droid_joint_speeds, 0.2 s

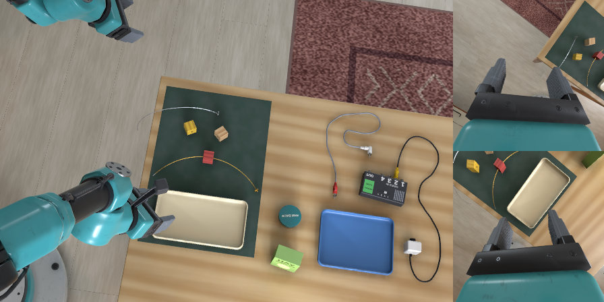R joints -7 33 119 55 -18 104, 586 -190 899, 62 9 -78, 27 -96 10, 66. L joints 2 32 119 -121 19 -78, 683 238 960, 60 3 -80, -7 -99 -9, 76. Camera 516 -551 2142, 20 32 -93, 92 -39 6

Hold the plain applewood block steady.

[-0.23, 0.20, 0.12, -0.40, -0.32, -0.83, 0.34, -0.27, 0.29, -0.14, 0.01, 0.24, 0.35, 0.23]
